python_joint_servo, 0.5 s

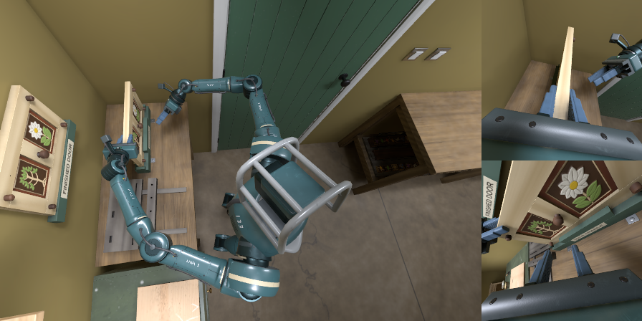R joints 83 71 -95 81 -37 45 -20, 563 -345 182, 49 67 -56, 25 -72 -64, 38. L joints 89 -5 -90 43 -57 38 -41, 634 -190 259, 28 -80 -52, -94 -33 -1, 22. Torso joints 443. Base. Camera 200 131 1132, -6 -36 -93, -97 -19 13
right.servo_j([1.440, 1.241, -1.654, 1.415, -0.649, 0.786, -0.357])
right.gripper.move(0.038)
left.servo_j([1.552, -0.081, -1.577, 0.746, -0.997, 0.657, -0.708])
left.gripper.move(0.022)
torso.move(0.443)
base.move(0.000, 0.000, 0.000)

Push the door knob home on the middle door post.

right.servo_j([1.452, 1.304, -1.646, 1.462, -0.660, 0.813, -0.349])
right.gripper.move(0.050)
left.servo_j([1.551, -0.084, -1.576, 0.738, -0.996, 0.661, -0.712])
left.gripper.move(0.010)
